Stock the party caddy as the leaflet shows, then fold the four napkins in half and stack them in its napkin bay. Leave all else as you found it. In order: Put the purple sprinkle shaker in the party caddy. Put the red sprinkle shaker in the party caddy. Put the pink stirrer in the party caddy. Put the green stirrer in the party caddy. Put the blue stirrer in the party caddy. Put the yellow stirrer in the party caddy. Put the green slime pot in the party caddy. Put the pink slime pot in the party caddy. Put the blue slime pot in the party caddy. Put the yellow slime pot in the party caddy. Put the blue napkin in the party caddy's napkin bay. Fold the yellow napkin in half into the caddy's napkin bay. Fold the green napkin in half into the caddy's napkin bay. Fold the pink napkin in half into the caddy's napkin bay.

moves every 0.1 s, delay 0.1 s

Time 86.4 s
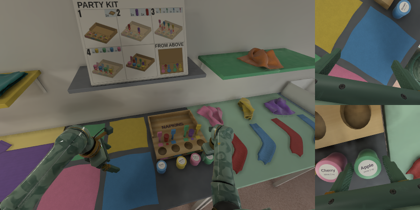C542 R569670328500600500598500520064e549617259 L451637314529594518553500415110e401604243 E488542

hold
hold
hold
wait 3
R500489500
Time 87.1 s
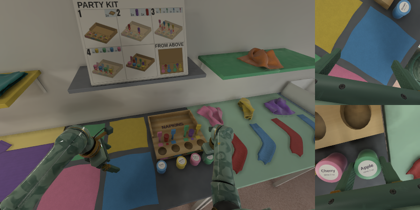C542 R569670329499600500598501520050e549617259 L451637314529594518553500415110e401604243 E488542

R500478500
R500471499
R499470501e513501502
R491476507
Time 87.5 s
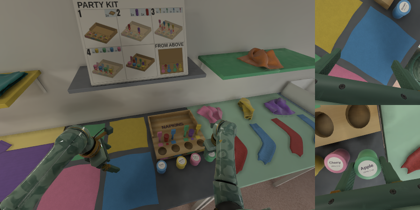C542 R569659329500600500598500520050e552617259 L451637314529594518553500415110e401604243 E488542

R483484514
R474491521
R468497525
R466499526e481489521
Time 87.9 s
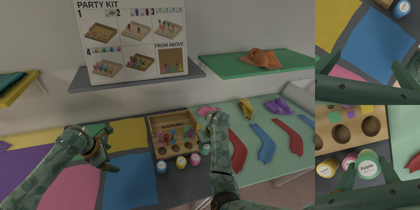C542 R559655337500600499598501520050e548614267 L451637314529594518553500415110e401604243 E488542

R467499525e483489520
R473502521
R480506516
R489510508
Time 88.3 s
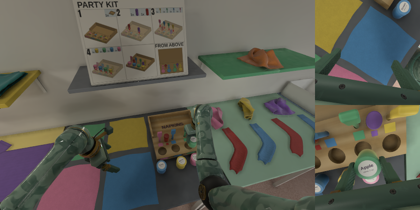C542 R547656347500600499598500520050e541610275 L451637314529594518553500415110e401604243 E488542

R496513502
R500512500
R500509500
R500506500
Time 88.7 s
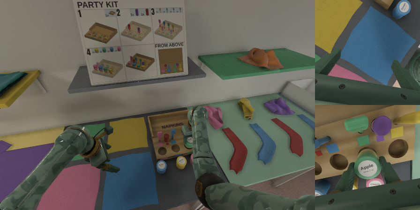C542 R545661347500600500598501520050e540609275 L451637314529594518553500415110e401604243 E488542

hold
hold
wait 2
R500501499
R500502499
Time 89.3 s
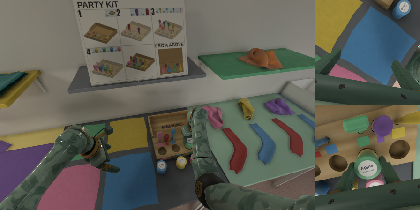C542 R546662347500600500598500520050e540609275 L451637314529594518553500415110e401604243 E488542

R500503500
R500503500
R500503500
R500503499
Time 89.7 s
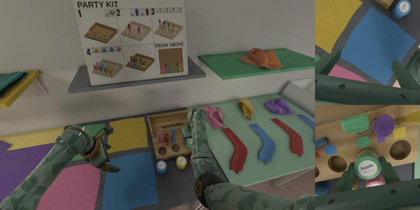C542 R545664347500600500598500520050e540609275 L451637314529594518553500415110e401604243 E488542

R500502499
hold
hold
R500499500
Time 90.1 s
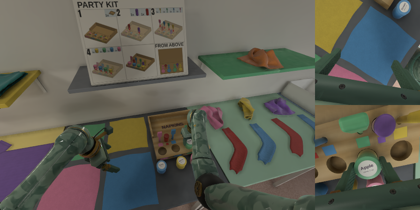C542 R545664347500600500598500520050e539609275 L451637314529594518553500415110e401604243 E488542

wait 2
R500503500
R500506500
R500507500
R501506500
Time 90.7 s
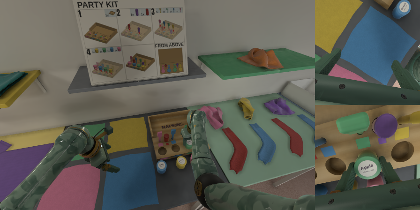C542 R545667347500600500598501520050e539609275 L451637314529594518553500415110e401604243 E488542

R500503499
hold
hold
R500500500
R500500500500500500515
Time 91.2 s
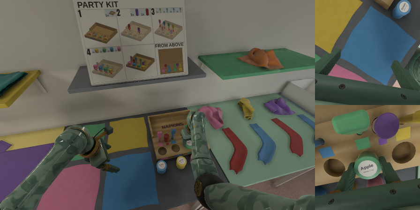C542 R545668347500600500598500520050e539609275 L451637314529594518553500415110e401604243 E488542

hold
hold
hold
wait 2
R500490500
